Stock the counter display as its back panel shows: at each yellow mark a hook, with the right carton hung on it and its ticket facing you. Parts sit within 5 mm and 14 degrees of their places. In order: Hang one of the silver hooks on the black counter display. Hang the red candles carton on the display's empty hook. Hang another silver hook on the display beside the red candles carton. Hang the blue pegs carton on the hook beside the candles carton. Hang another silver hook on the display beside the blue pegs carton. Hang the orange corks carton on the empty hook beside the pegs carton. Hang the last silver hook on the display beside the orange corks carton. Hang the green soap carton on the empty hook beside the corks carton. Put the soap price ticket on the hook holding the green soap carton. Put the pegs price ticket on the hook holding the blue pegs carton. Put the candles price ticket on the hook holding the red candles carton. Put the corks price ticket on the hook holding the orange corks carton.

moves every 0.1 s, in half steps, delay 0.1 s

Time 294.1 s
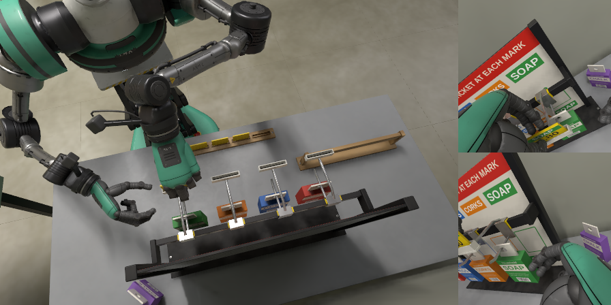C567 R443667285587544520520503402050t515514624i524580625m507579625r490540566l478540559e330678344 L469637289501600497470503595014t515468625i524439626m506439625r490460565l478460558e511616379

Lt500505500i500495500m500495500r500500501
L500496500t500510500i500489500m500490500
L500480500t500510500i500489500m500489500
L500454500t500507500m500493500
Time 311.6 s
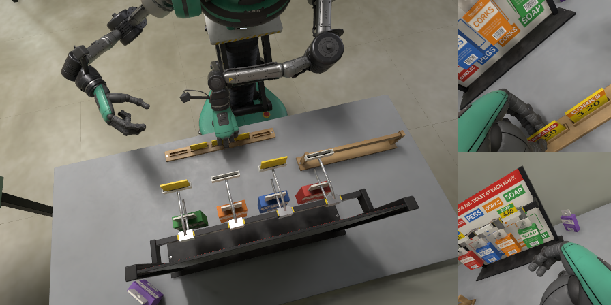C567 R436655343589545494492503400050t515514624i524580625m507579625r490540566l478540559e403671446 L489706348500600500478500598007t515466625i524446626m506442625r490460566l479461559e568652392

Lt500495500m500505500
Lt500498500m500501500
Lt500493497i499505498m500502498r500500499
Lt501487495i498508497m499505497r500500497l501499498
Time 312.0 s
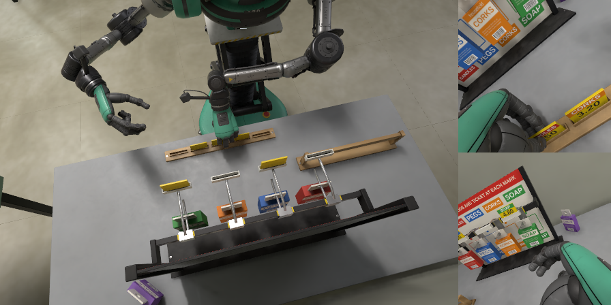C567 R436655343589545494492503400050t515514624i524580625m507579625r490540566l478540559e403671446 L489706348500600500478500598002t515464625i524447626m506446626r490460566l479461559e568652392

R508506500498498506500t500505500i500495500m499495500 L500498500t502483493i498510496m499507496
R522516502497496516500 Lr500500497l501499497
R537524502498494527500t500505500i500495500m500495500 L500484500i497510496r500500497
R545530503497492532500t500504500i500496500m500497500e483476501 L502462501l500500498
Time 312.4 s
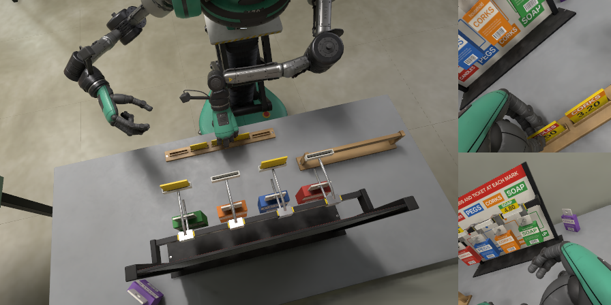C567 R439658343586551495494501400042t515518624i524575625m506575625r490540566l478540559e403670446 L489705347500600500478500598000t516462624i525448625m506447624r490460563l479460557e568652392

R549532504496490536500t500502500i500498500m500499500 L500434500r500500497l500500498
R549534504497490539500t501507499i499496499m500496499r500500499l501500499 L500412500e504460487
R551536504497492539500t501500500i500499500m500499500r500500501l501500500 L508398494r500499497l500499498e512432481
R551536504495492538500t500506499i499496499m500497499r500500499l501500499 L527394485e529402479
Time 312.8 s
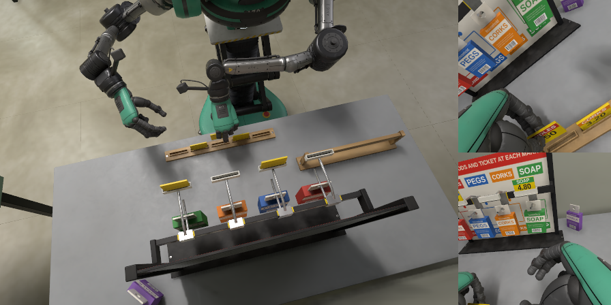C567 R448665343570571499500499400034t515523624i524571625m506572625r490540565l479540559e399665445 L489691347500600500478500598000t515462624i523448625m506447624r490460560l479460554e568648390

R551536504496490536500t500498501i500501501m500501501r500500501l500499501 L548400472r500499498l500499498e544392486
R551536503498490537500 L563410464e554416495
R548538501497492539500l500500501 L571420456e560446503
R543540502497492539500t500499500i500501500 L576424453r499499499l500499499e558464509
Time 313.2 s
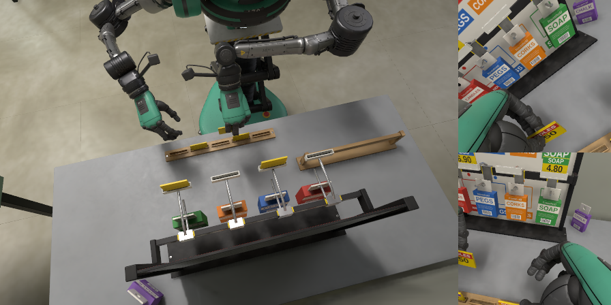C567 R457674344549587501507497400035t515522624i523572626m506572625r490540566l479539560e395658441 L499672342500600500478500598000t515462624i523448625m506447624r490459557l478459552e576629387

R535544500498490537500 L579424452e555468512
R529546500498490537500 L578426454e550470513
R523552498495490538500 L578430454i498511496r500499499l500500499e548472514
R518552495495492538500 L579428452
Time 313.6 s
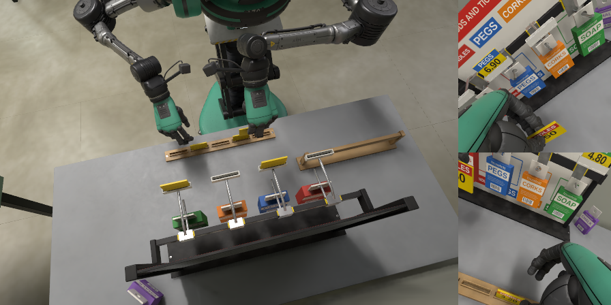C567 R464685344521598502515498401036t515521624i523572626m506572626r490540566l479539560e389644428 L517655331500600500478500598000t515462624i523448626m506447624r490458556l478458551e590620390

R510550495496492534500 L579426452
R505544497498494529500 L581428453
R501532498498496520500 L581428453
L578426454
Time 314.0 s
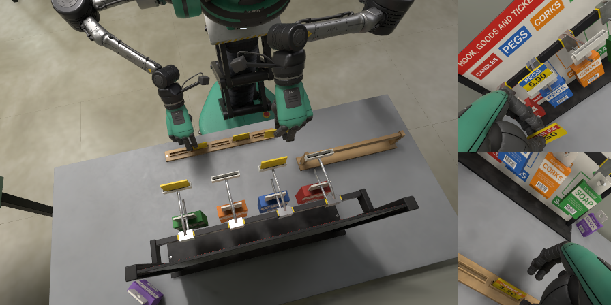C567 R465693343502600500520500402036t515521624i523572626m506572626r490540566l479539560e390628416 L531642323500600500479500598000t515462624i524449626m506447624r490458556l478458551e595617392

L579430452
L580434448
L573454449
R502500501 L556484450
